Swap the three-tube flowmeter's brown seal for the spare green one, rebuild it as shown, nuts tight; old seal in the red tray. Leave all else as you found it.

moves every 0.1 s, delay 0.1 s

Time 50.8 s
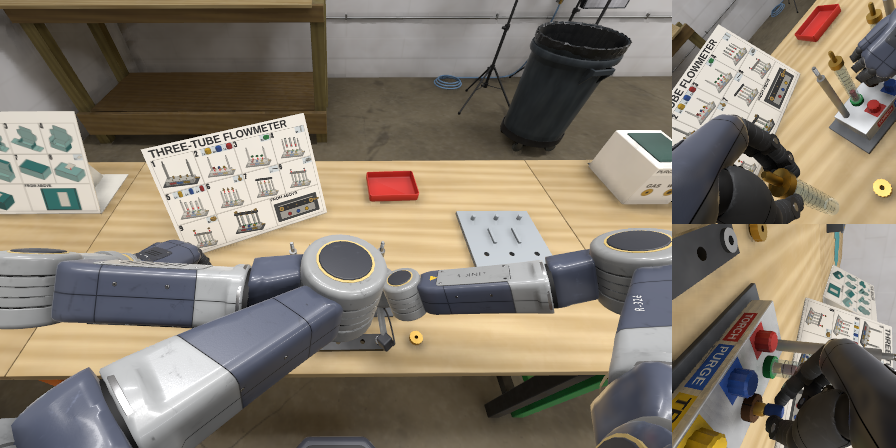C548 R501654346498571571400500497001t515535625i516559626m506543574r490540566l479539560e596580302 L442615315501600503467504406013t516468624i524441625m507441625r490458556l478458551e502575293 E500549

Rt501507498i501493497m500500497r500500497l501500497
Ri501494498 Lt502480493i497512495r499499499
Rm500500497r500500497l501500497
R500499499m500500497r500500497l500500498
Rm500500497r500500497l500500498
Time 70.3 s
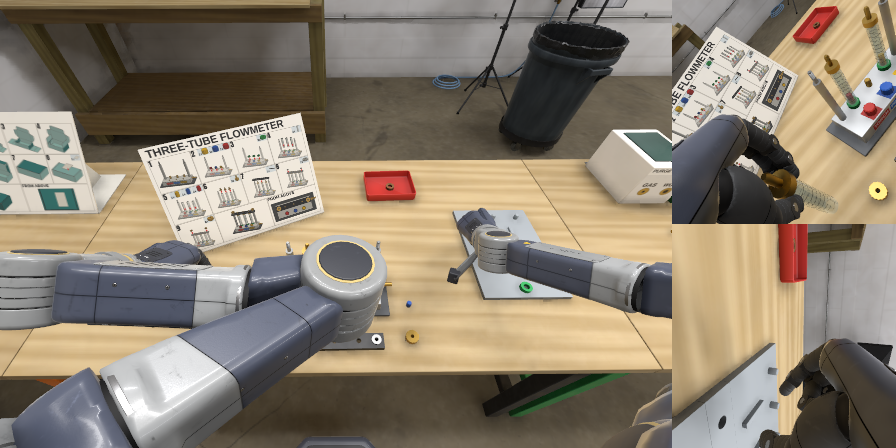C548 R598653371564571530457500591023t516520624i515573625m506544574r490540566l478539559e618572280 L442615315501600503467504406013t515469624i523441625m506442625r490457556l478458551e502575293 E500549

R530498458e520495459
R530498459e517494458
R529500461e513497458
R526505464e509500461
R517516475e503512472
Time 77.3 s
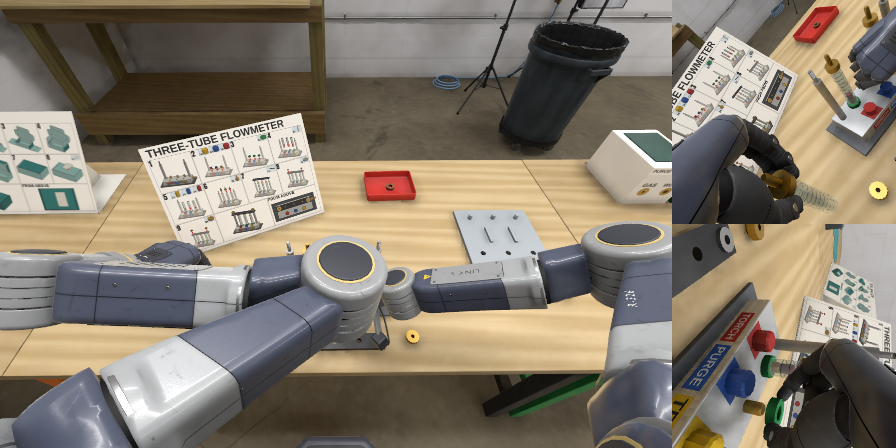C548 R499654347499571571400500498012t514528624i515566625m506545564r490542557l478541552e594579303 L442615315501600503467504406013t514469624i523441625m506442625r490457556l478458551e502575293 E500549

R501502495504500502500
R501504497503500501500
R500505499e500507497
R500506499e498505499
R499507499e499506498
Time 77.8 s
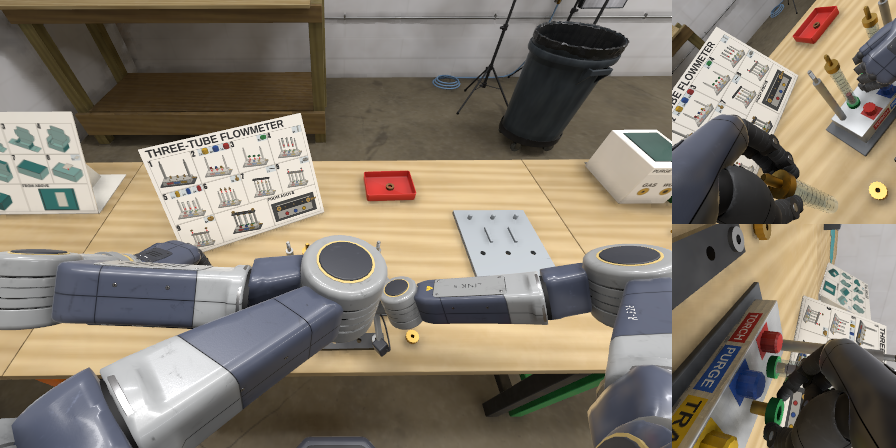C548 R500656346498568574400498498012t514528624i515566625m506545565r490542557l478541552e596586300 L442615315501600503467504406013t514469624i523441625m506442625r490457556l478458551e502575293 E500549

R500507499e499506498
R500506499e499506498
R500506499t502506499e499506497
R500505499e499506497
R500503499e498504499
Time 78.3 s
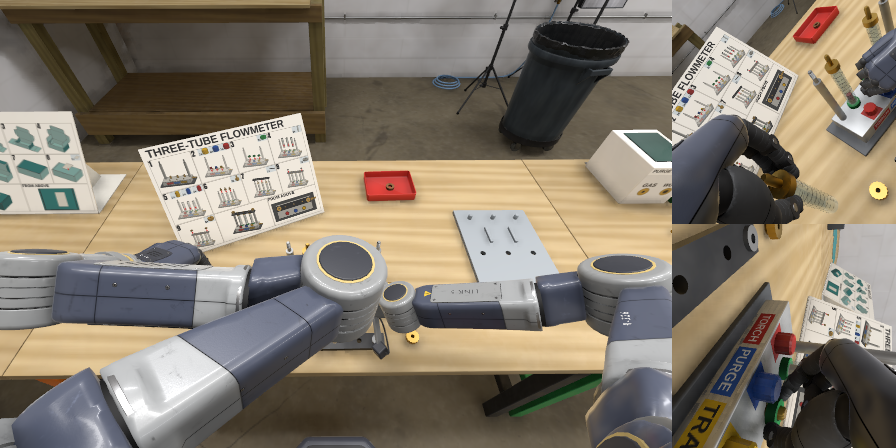C548 R500660346498568573400498498012t515528625i515566625m506545565r490542557l478541552e595589298 L442615315501600503467504406013t514469624i523441625m506442625r490457556l478458551e502575293 E500549

Re499500501
hold
R499500499
Rt500504499i500496499
Rt500502500i500499500
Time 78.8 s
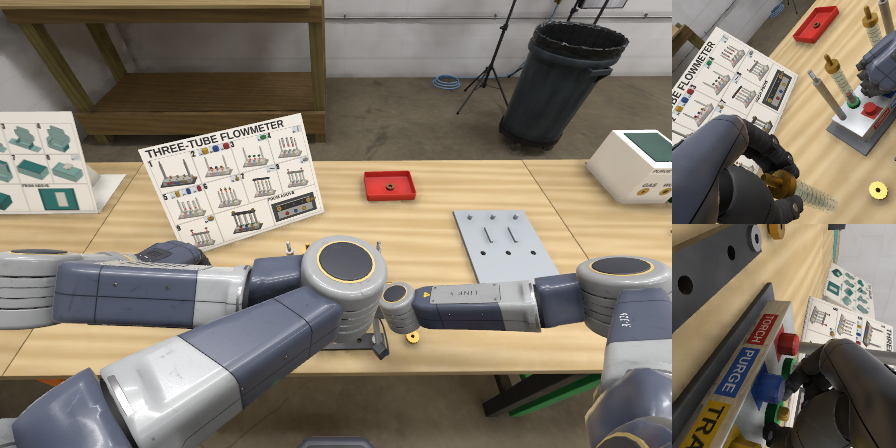C548 R500661346498568574400498498012t515528625i515566625m506545565r490542557l478541552e595589298 L442615315501600503467504406013t514469624i523441625m506442625r490457556l478458551e502575293 E500549

R500500499500499500500t500499500i500501500
Rt500498500i500502500
Rt501497500i500503500
R500499499t501497500
R500497498500501500500t501497500i500501500
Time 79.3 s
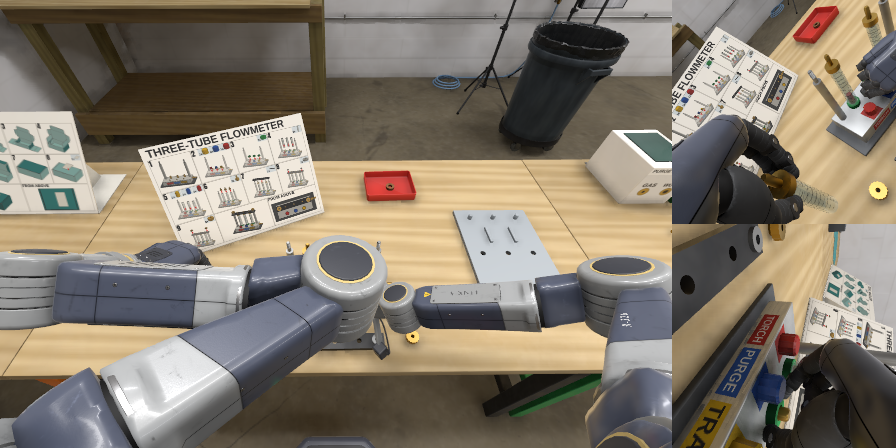C548 R500661346497568573400498498017t515525625i515569625m506545565r490542557l478541552e595589298 L442615315501600503467504406013t514469624i523441625m506442625r490457556l478458551e502575293 E500549

R500491492
R500484485m500499503r500499502l500499502
R500481482m500499506r500499504l501498503
R501481482i500501500m500499507l500499505
R507481480l500499504
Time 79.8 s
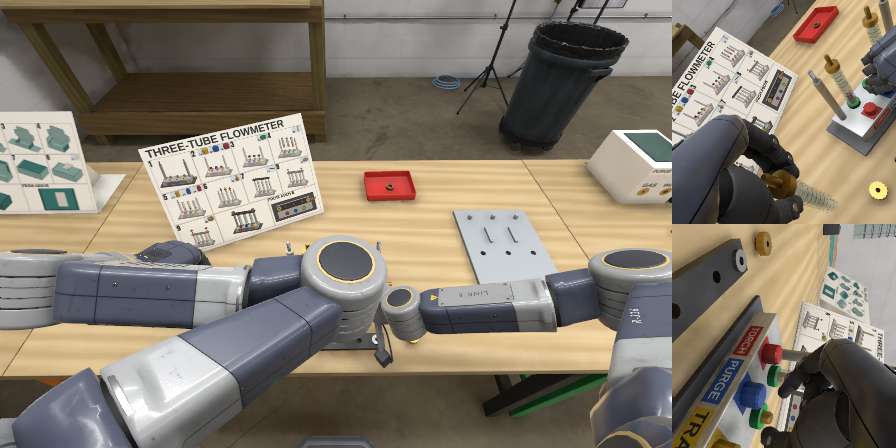C548 R500653339498568573400498498018t515523625i515570625m507543570r490541561l479539556e598584298 L442615315501600503467504406013t514469624i523441625m506442625r490457556l478458551e502575293 E500549

R517482480r500500502l500500504
R530487482m500500502r500500502l500500502e528486479
R540493484r500500502l501500501e535487467
R544497485r500500502e536488459
R544499487500501500500r500500502e532489456
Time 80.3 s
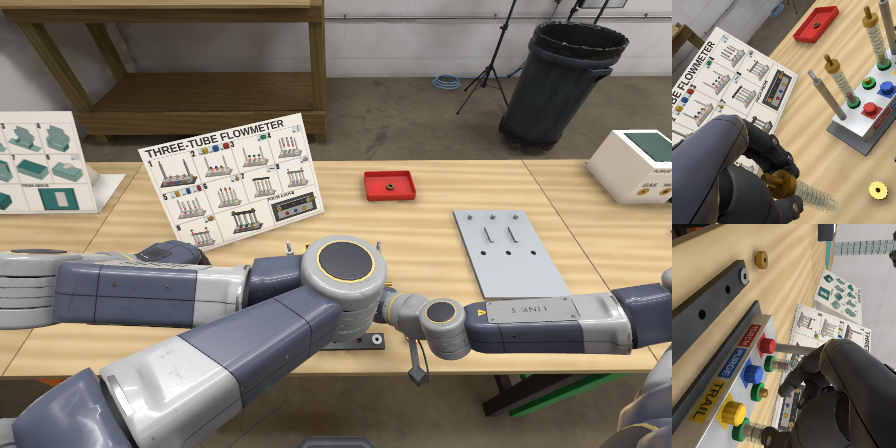C548 R517647330498568574400498498018t515523625i515571625m507543574r490541564l479539559e614578284 L442615315502600503467504406013t514469624i523441625m506442625r490457556l478458551e502575293 E500549

R543504491500504500500e526494455
R540511496499507499500r500499501e518503458
R534520502498509499500r500499501e509511468
R528525507498512499500
R524528510498513499500
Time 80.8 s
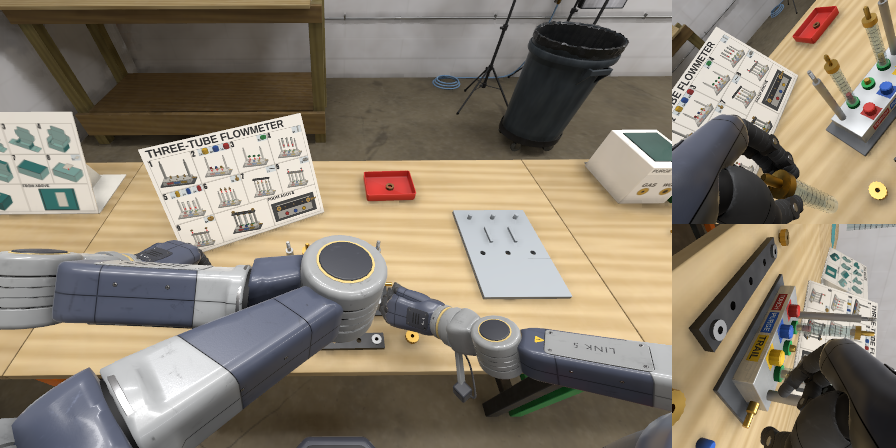C548 R538655330508569572401499512018t515523625i515571625m507543574r490540566l479539559e622581264 L442615315501600503467504406013t514469624i523441625m506442625r490457556l478458551e502575294 E500549

R520528511498513499500
R511517507498508499500
hold
R500499499
hold
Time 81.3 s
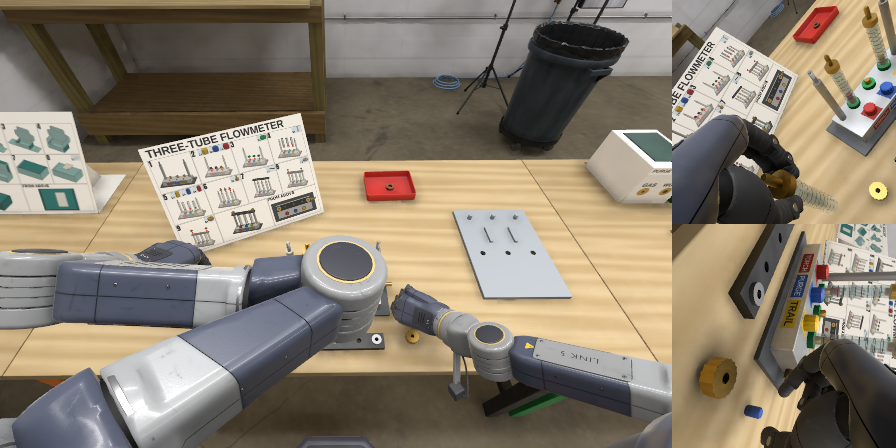C548 R544663333517571568403500524018t515523625i515571625m507543574r490540566l479539559e621587261 L442615315501600503466504406013t514469624i523441625m506442625r490457556l478458551e502575293 E500549

R499500499
R499504503
R500508506
R500510506 Lt503478492i498511496
R500510504
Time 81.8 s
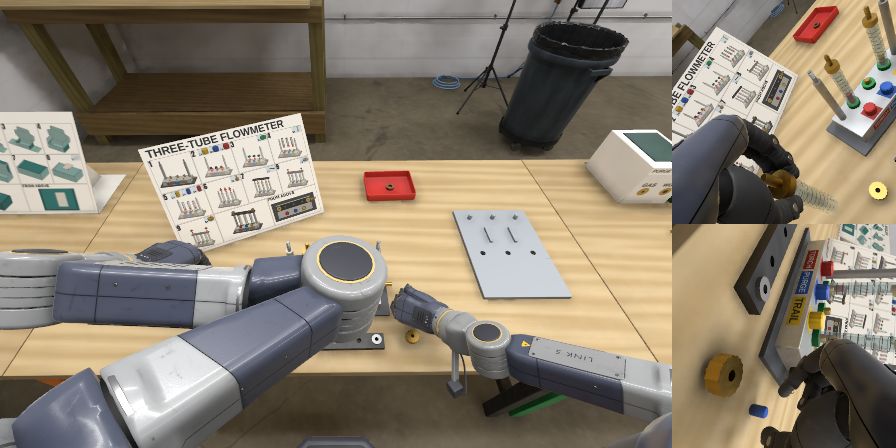C548 R545666335517571568403500524018t515523625i515571625m507543574r490540566l479539559e620589261 L442615315501600503467504406013t515469624i523441625m506442625r490457556l478458551e502575293 E500549

R500510503
R500508502
R500504500
hold
hold
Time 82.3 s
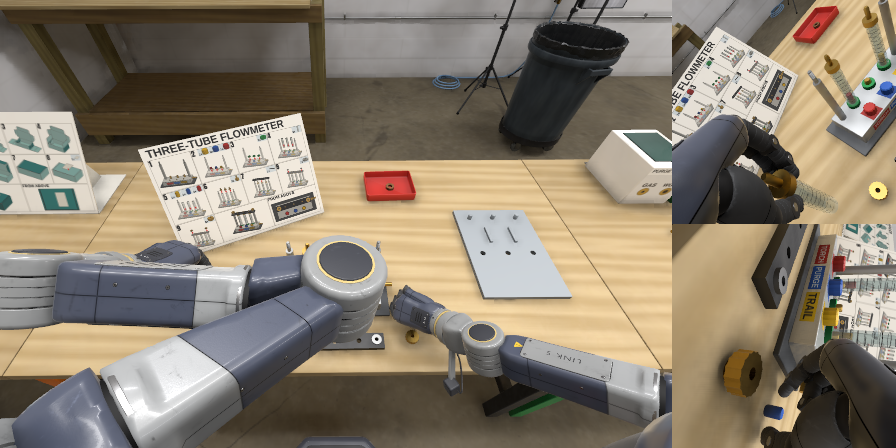C548 R545670336517571568403500524018t515523625i515571625m507543574r490540566l479539559e618592260 L442615315501600503467504406012t515469624i523441625m506442625r490457556l478458551e502575293 E500549

Rt500505500i500496500
R499499500500499500500i500495500
Rt500505500i500495500
Rt500505500i500495500
Rt500504500i500495500
Rt499504500i500495500
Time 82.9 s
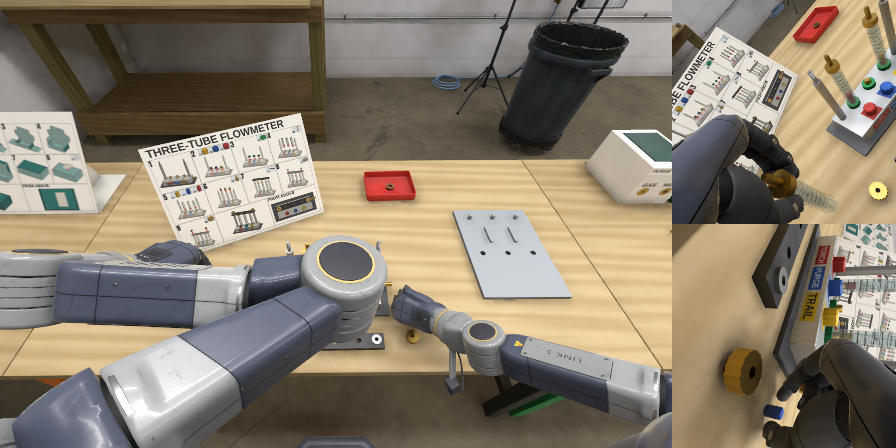C548 R545670336517571569403500523008t516530625i515564626m507543574r490540566l479539559e618592261 L442615315501600503467504406012t515469624i523441625m506442625r490457556l478458551e502575293 E500549

R499500499501501500500t499505500i500494500
Rt500505500i501494500
R500498499500501500500t500505500i501494500
R500497499t500502499i500497499
Rt501507497i501493497m500500498r500501498l500500499
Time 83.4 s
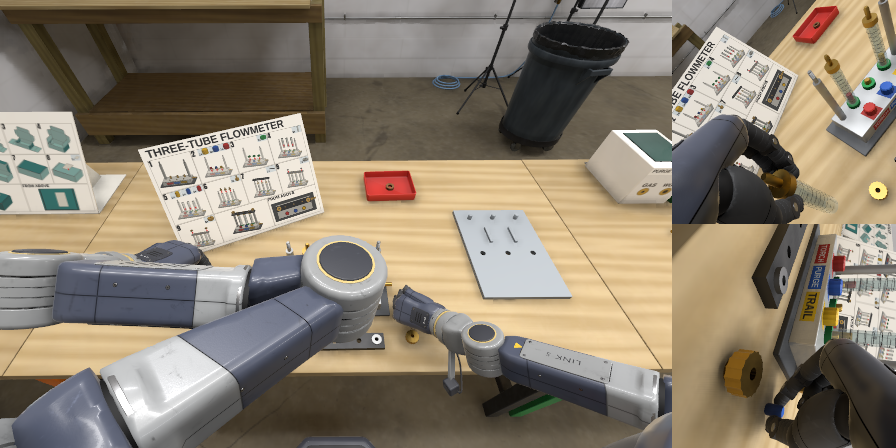C548 R545669336518571569403500525001t515535625i516558626m507543574r490540566l479539559e618592260 L442615315501600503467504406012t515469624i523441625m506442625r490457556l478458551e502575293 E500549

Rt501508497i501492497m500500497r500500497l500500497
Rt501509498m500500497r500500497
Rm500500497r500500497l501500497
R499497499m500500497r500500497
R500485498m500500497r500500497l501501498 Lt501478492
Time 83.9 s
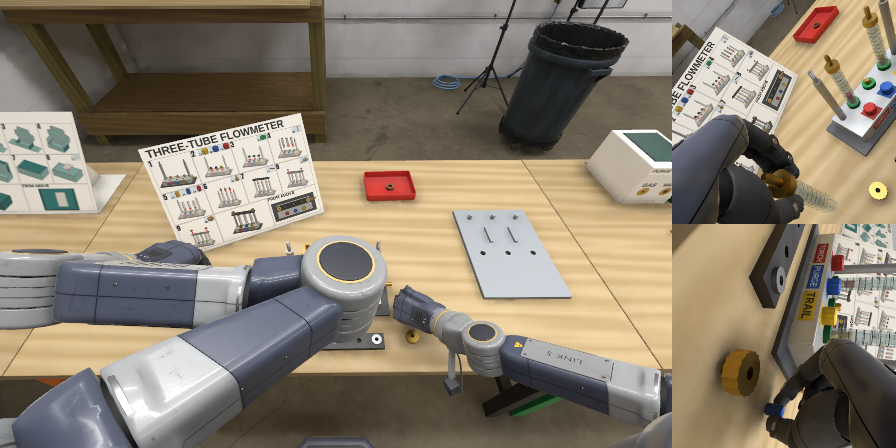C548 R545669336518571569403500525000t515536625i516558626m507543570r490540562l479539556e619592260 L442615315501600503467504406012t515469624i523441625m506442625r490457556l478458551e502575293 E500549

R500472498
R501461496m500500497r500501498l500501498
R499455494500499500500
R487458493500497500500
R472467494500495500500m500501498r499501499l500501499
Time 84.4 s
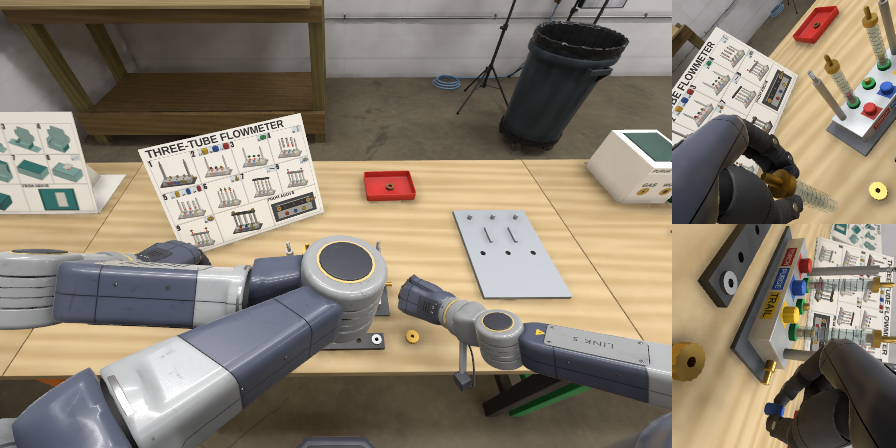C548 R545651335517571569403500524000t515536625i516558626m507543566r491541559l479540553e623573267 L442615315501600503467504406012t514469624i523441625m506441625r490457556l478458551e502575293 E500549

R459478496500494500500e485485542
R452487497500493500500e478494547
R450491498501492500500e473499546
R450491498501492500500e470500543
R451491498500492500500
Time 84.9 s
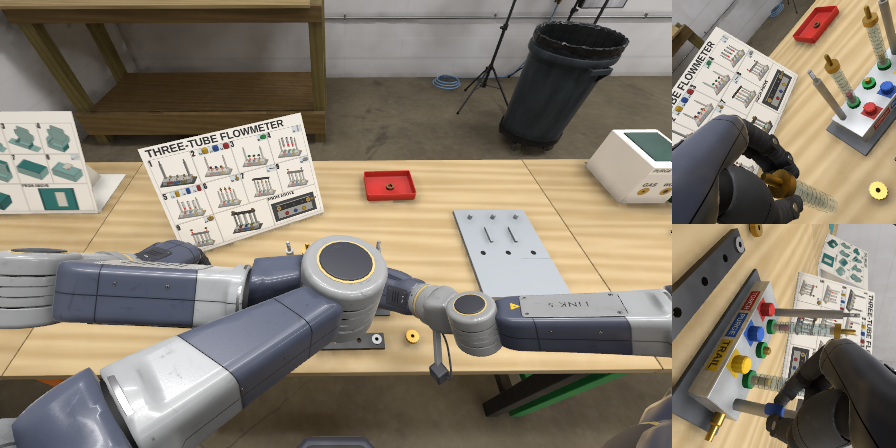C548 R521641333507571570401500511001t515536625i516558626m507545564r490541558l479541552e611569291 L442615315501600503467503406012t514469624i523441625m506441625r490457556l478458551e502575293 E500549

R452493499500492500500
R459502507501494500500
R469512517500495500500
R483519523
R495523525
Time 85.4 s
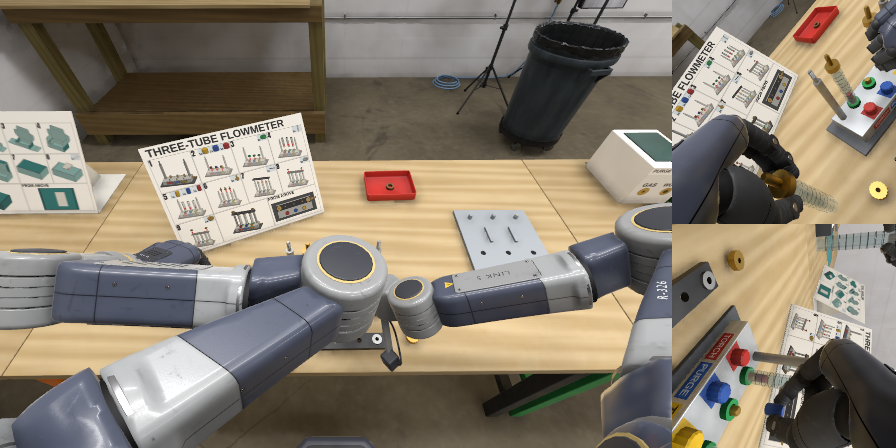C548 R500643338500571571400500499001t515536625i516558626m507545564r490541558l479541552e595572305 L442615315501600503467504406012t514469624i523441625m506441625r490457556l478458551e502575293 E500549

R500523522
R501519516
R500511508
R500503502
hold
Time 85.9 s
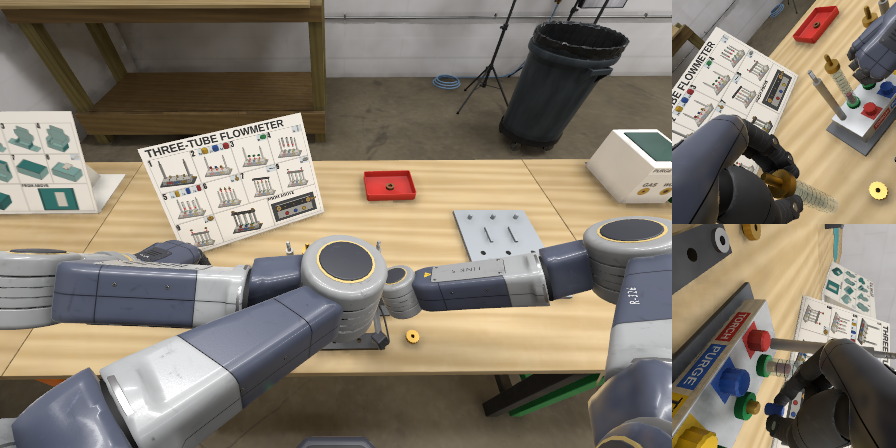C548 R499653347499571570400500499001t515536625i516558626m507545564r490541558l479541552e593578304 L442615315501600503467504406012t514469624i523441625m506441625r490457556l478458551e502575293 E500549

hold
R501501500501500502500
R503502500502500504500
R502502500502500503500
R501502499
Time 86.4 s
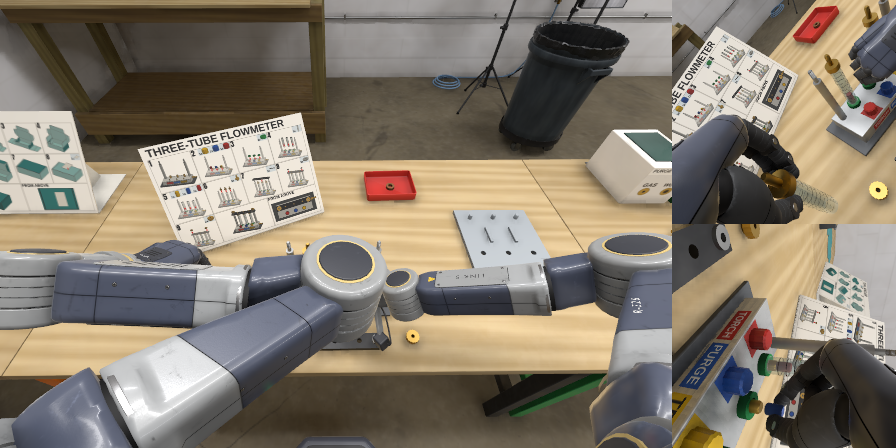C548 R500653347496569572400496499001t515536625i516558626m507545564r490541558l479541552e596583300 L442615315501600503467504406012t514469624i523441625m506441625r490457556l478458551e502575293 E500549

R500503499
R499503499
R499502499
hold
hold
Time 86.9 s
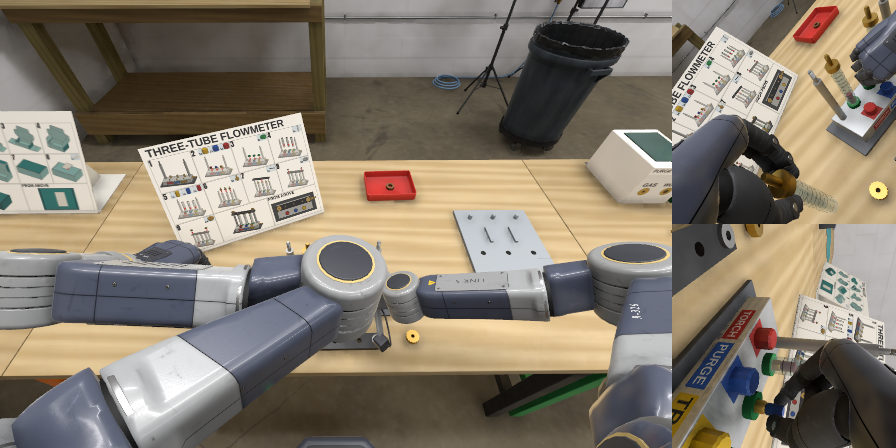C548 R500655347496569572400496499001t515536625i516558626m507545564r490541558l479541552e596584300 L442615315501600503467504406012t514469624i523441625m506441625r490457556l478458551e502575293 E500549

hold
hold
R500500499
R500501499
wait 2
Rt502506498i501494498r500501499
Rt500502499i500498499r500501500
Rt500499500i500501500r500499500
Rt500498500i500502500r500499500
Rt500497500i499503500
Rt500496500i499504500
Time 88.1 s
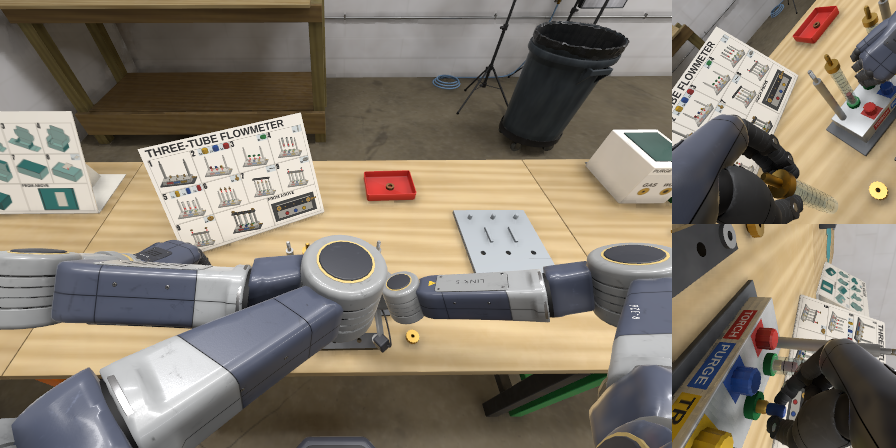C548 R500655347496569572400496499003t514534624i516560626m507545564r490541558l479541552e596584300 L442615315501600503467504406012t514469624i523441625m506441625r490457556l478458551e502575293 E500549

Rt501493500i500506500m500501503r500500502l500500502
Rt501495500i500505500m500501504r500501504l500500503
Rm499500505r500499505l500500503
Rm500497505r500499504l501497504
R500498498m500498504r500498503l501498503
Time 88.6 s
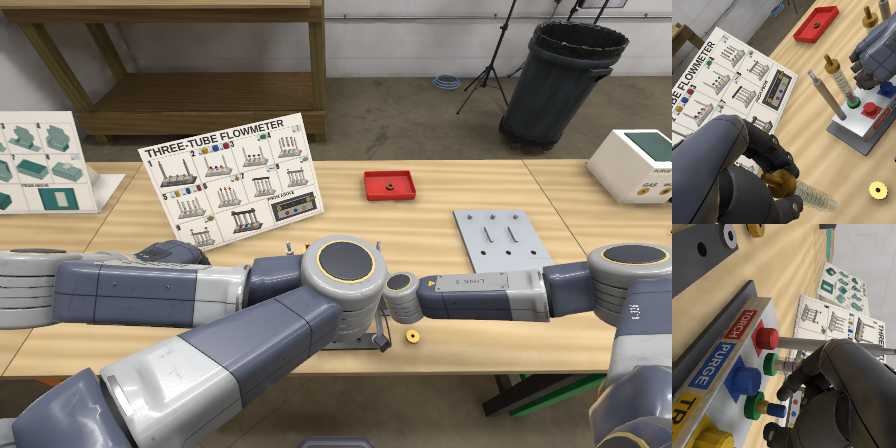C548 R500655347496569572400496499013t515528624i515567626m506545569r490541562l478541555e596584300 L442615315501600503467504406012t514469624i523441625m506441625r490457556l478458551e502575293 E500549

R500491491m500499504r500500502l500499503e502491502
R500484486r500500502l500500502
R500488489 Le499509498
Rm500501501 Le498519496
Le496521496
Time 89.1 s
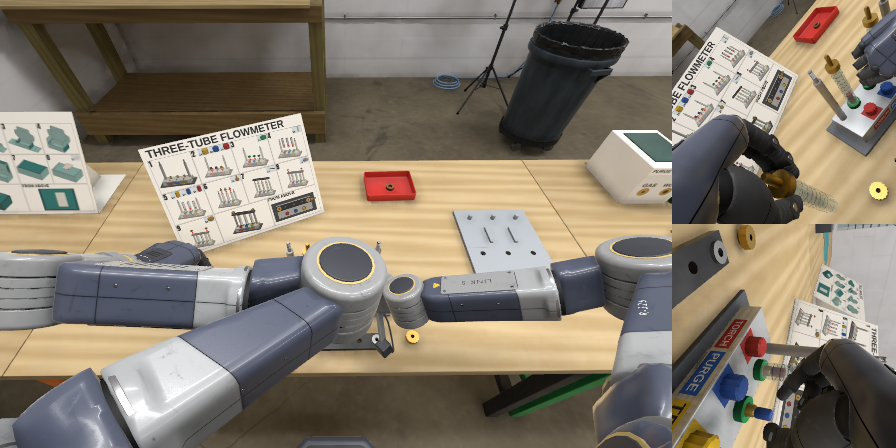C548 R500651343496569572400496499012t515527624i515567626m506543574r490540566l479539559e598581300 L442615315501600503467504406012t514469624i523441625m506441625r490457556l478458551e502579292 E500549

R500495496 L510500502e511505486
R500486488 L528502507e532479468
R506481481500502500500 L542502510e543474450
R515481476498505500500 L547502510e537485441
R525485476497509500500 L547502510e525500440
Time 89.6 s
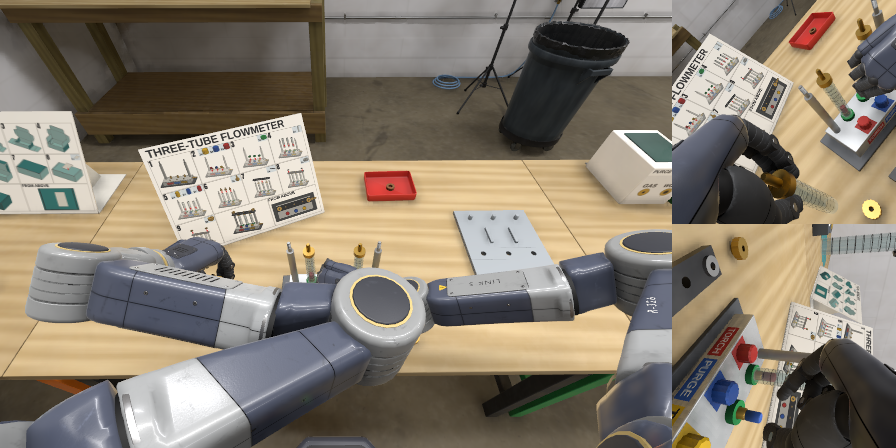C548 R502645338498570572400496501013t515527624i515567626m507544574r490540566l479539559e601576299 L455616319502600503467503406012t514469624i523441625m506441625r490457556l478458551e516573273 E500549

R534491478496513500500 L545503511
R539495479495516499500 L544503512
R541496480494516499500e523495473 L544503512
R541497480494516499500e522493472 L544503512e501511463
R542497479495517499500e521492470 L542503513e498514472
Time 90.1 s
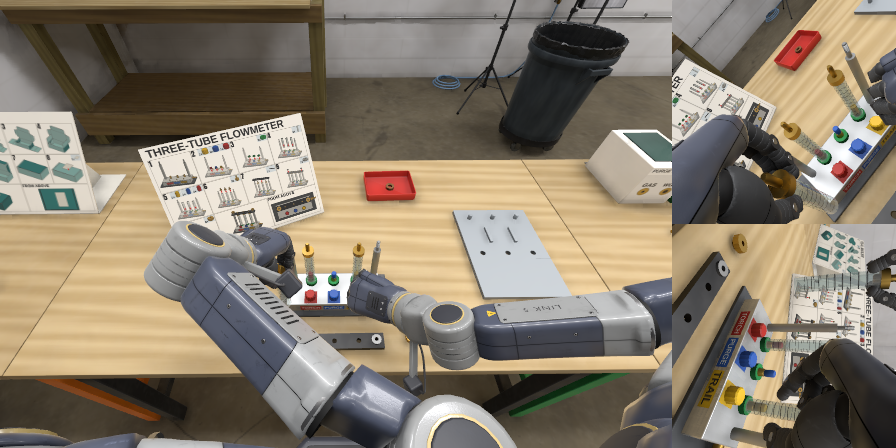C548 R523641326516576563404497527013t515527624i515567626m507544574r490540566l479539559e615574284 L480618326502600503467503406013t514469624i523441625m506441625r490457556l478458551e521576247 E500549

R532497483496513499500e516494476 L537504518e498507486
R514498492498506499500e507496489 L529505524e500500502
L520506530e500500515
L512507533e499500523
L507508530e498502522
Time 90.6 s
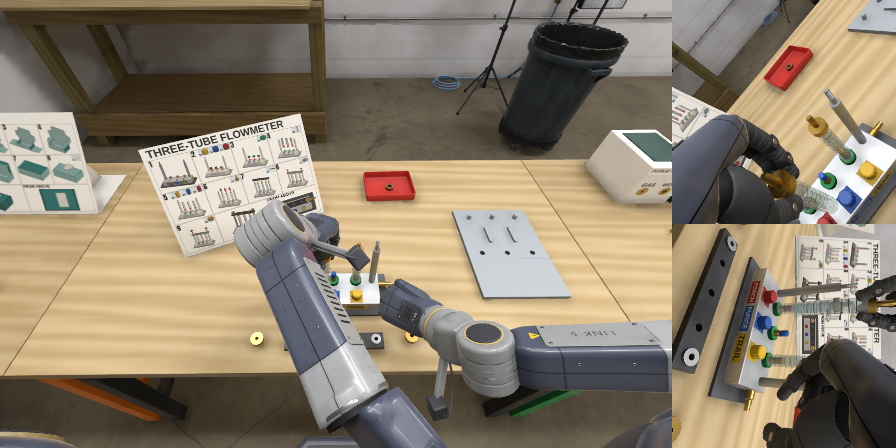C548 R534640321525579556409500541013t515527624i515567626m507544574r490540566l479539559e618573278 L497621339501600503466503406013t514469624i523441625m506441625r490457556l478458551e521577249 E500549

R499499499500500500500 L506510524e497504518
L504509515501499500500
hold
hold
L498499499t503478491i498512495m500510495
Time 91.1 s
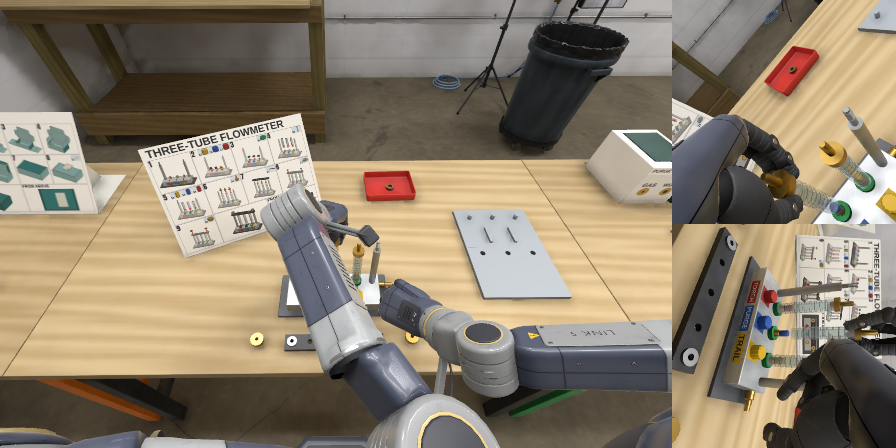C548 R534641321525579556409500541013t515527624i515567626m507544574r490540566l479539559e618573278 L500626349501600503467503406013t514469624i523441625m506441625r490457556l478458551e520579254 E500549

R499500499
hold
L499500498
L499502497
L499504498
